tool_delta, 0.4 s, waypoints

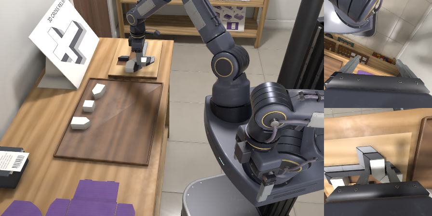R -117 883 1268, 0 100 0, -9 0 -100, 48. L 199 633 434, 0 100 0, 26 0 -97, 110. Base. Camera 930, -1 69 72, 100 1 0

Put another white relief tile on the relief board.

R494513477500500501503 L500500500 B500500500
